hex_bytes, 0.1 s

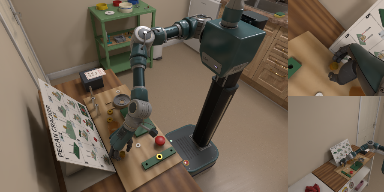R -79 709 373, -1 100 -1, -76 -1 -65, 37, tips 15 20 124, 24 72 125, 6 72 125, -10 40 66, -21 39 60. Base. Camera 746, 1 70 71, 100 -2 0

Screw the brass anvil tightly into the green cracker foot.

800800800800800800AE180180E8008007E98008007E9800800800800800800800800800800
